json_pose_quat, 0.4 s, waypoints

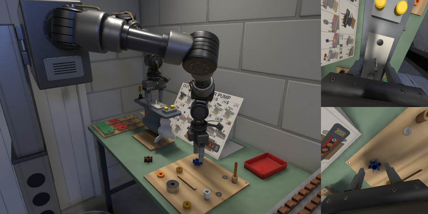R 487 -354 45, 0 0 -100, -41 -91 0, 58. L 449 -70 214, 0 1 -100, -100 -3 0, 58. Base. Camera -77 -959 560, 50 80 -34, 84 -54 -3
{"right": {"position": [0.487, -0.354, 0.045], "rotation": [0.002, 0.978, -0.207, 0.002], "gripper": 0.058}, "left": {"position": [0.449, -0.070, 0.214], "rotation": [0.002, -0.717, 0.697, 0.002], "gripper": 0.058}, "base": [0.000, 0.000, 0.000]}

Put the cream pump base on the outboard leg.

{"right": {"position": [0.487, -0.355, 0.045]}, "left": {"position": [0.450, -0.071, 0.214], "rotation": [0.001, -0.717, 0.697, 0.002], "gripper": 0.069}}
